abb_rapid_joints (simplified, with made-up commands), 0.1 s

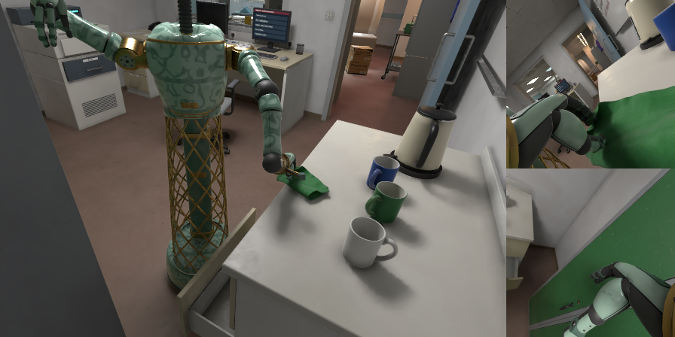R joints 161 60 73 96 108 101 -145, 339 -263 1300, 0 0 -100, 100 0 0, 81, tips 13 -10 103, 18 89 104, 3 90 105. L joints 84 15 19 43 129 98 -8, 328 335 900, -27 31 -91, 87 -34 -37, 28, tips 14 -20 104, 18 -60 105, 4 -61 105. Torso joints 771. Camera 1094 84 1440, -82 13 -56, 12 99 6
T_ROB_R: MoveAbsJ [160.8,60.0,72.7,96.2,107.6,100.5,-144.9], v10, fine, tool0;
T_ROB_R: g_MoveTo 80.6;
T_ROB_R: Set_thumb [12.6,-10.3,103.3];
T_ROB_R: Set_index [17.8,89.0,104.3];
T_ROB_R: Set_middle [3.4,89.6,105.3];
T_ROB_L: MoveAbsJ [83.7,14.8,19.1,43.2,129.4,98.4,-7.9], v10, fine, tool0;
T_ROB_L: g_MoveTo 27.7;
T_ROB_L: Set_thumb [13.5,-20.4,104.0];
T_ROB_L: Set_index [17.5,-60.3,105.0];
T_ROB_L: Set_middle [3.6,-61.1,105.3];
Set_torso [771.0];

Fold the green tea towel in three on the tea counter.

T_ROB_R: MoveAbsJ [160.7,59.8,72.7,95.9,107.6,100.5,-144.9], v20, fine, tool0;
T_ROB_L: MoveAbsJ [83.7,15.2,19.1,44.1,129.6,98.0,-7.3], v40, fine, tool0;
T_ROB_L: g_MoveTo 44.5;
T_ROB_L: Set_thumb [9.5,-6.4,104.0];
T_ROB_L: Set_index [17.5,-65.3,105.0];
T_ROB_L: Set_middle [3.6,-65.1,105.3];
